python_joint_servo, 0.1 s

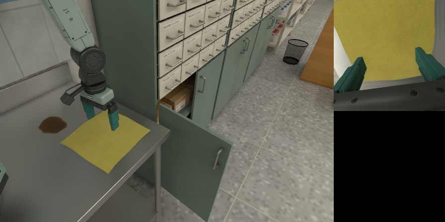R joints 48 47 -4 118 12 15 -22, 260 -350 933, 0 0 -100, 64 77 0, 94. Camera -292 -459 1407, 76 -14 -63, -17 -99 2
arm.servo_j([0.831, 0.828, -0.070, 2.061, 0.212, 0.257, -0.389])
arm.gripper.move(0.094)

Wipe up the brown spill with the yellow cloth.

arm.servo_j([0.845, 0.835, -0.068, 2.070, 0.221, 0.240, -0.384])
